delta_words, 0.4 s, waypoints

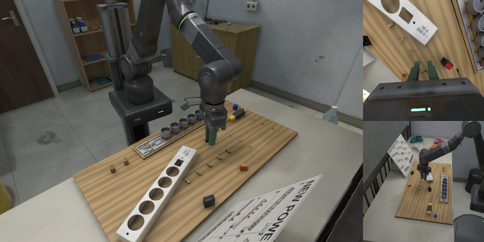R 81 461 543, -1 100 0, -25 0 97, 22. Base. Camera 556, -2 58 82, 100 3 0

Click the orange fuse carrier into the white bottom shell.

R right 86 down 11 near 55 cw 15 B500500500
